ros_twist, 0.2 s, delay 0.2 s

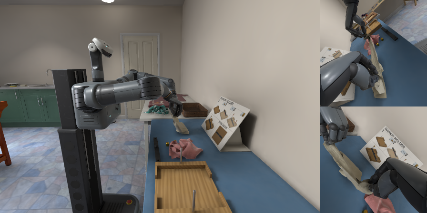R 504 169 179, 3 1 -100, 93 36 3, 0, tips 15 34 122, 23 45 123, 6 45 123, -13 48 121. L 488 388 141, 4 0 -100, -24 97 -1, 0, tips 19 -40 121, 24 -55 123, 6 -45 124, -13 -48 121. Base. Camera 460 -875 502, -6 97 -25, 100 6 0

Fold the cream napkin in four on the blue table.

right_twist: {linear: {x: 0.080, y: 0.021, z: 0.144}, angular: {x: 0.04, y: -0.23, z: -0.34}}
right_gripper: {position: 0.000}
right_thumb: {thumb_x: 0.000, thumb_y: 0.000, thumb_z: 0.000}
right_index: {index_x: 0.000, index_y: 0.000, index_z: 0.000}
right_middle: {middle_x: 0.000, middle_y: 0.000, middle_z: 0.000}
right_ring: {ring_x: 0.000, ring_y: 0.000, ring_z: 0.000}
left_twist: {linear: {x: 0.077, y: 0.095, z: 0.203}, angular: {x: -0.01, y: -0.20, z: 0.50}}
left_gripper: {position: 0.000}
left_thumb: {thumb_x: 0.000, thumb_y: 0.000, thumb_z: 0.000}
left_index: {index_x: 0.000, index_y: 0.000, index_z: 0.000}
left_middle: {middle_x: 0.000, middle_y: 0.000, middle_z: 0.000}
left_ring: {ring_x: 0.000, ring_y: 0.000, ring_z: 0.000}
cmd_vel: {linear: {x: 0.000, y: 0.000}, angular: {z: 0.00}}
